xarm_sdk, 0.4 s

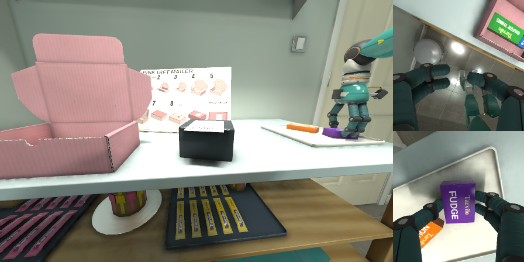R 327 -689 830, 0 0 -100, -76 65 0, 45, tips 0 -30 145, 12 31 146, -12 31 147. L 454 277 989, 14 -10 -98, 0 -99 10, 24, tips 0 21 130, 12 -20 131, -12 -20 131. Base. Head -28 14. Camera 175 -44 935, 86 -46 -24, -47 -88 0
right.set_servo_cartesian([327.2, -688.9, 830.4, 179.8, -0.1, -130.4])
right.set_gripper_position(300)
right.move_thumb(0.0, -30.3, 145.0)
right.move_index(11.5, 31.2, 146.5)
right.move_middle(-11.5, 31.4, 146.5)
left.set_servo_cartesian([453.8, 276.6, 989.2, 174.1, -8.1, 0.8])
left.set_gripper_position(160)
left.move_thumb(0.0, 21.0, 129.5)
left.move_index(11.5, -19.8, 130.7)
left.move_middle(-11.5, -20.1, 130.9)
base.move(0.0, 0.0, 0.0)
head.move(-28.1, 14.0)

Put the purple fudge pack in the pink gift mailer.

right.set_servo_cartesian([324.8, -687.5, 868.1, 179.9, -0.1, -130.4])
right.set_gripper_position(200)
right.move_thumb(0.0, -14.2, 140.8)
right.move_index(11.5, 17.6, 143.9)
right.move_middle(-11.5, 18.4, 144.2)
left.set_servo_cartesian([454.0, 276.5, 989.4, 174.1, -8.1, 0.8])
left.move_thumb(0.0, 20.4, 128.9)
left.move_index(11.5, -20.0, 130.8)
left.move_middle(-11.5, -20.3, 131.0)
base.move(0.0, 0.1, 0.0)
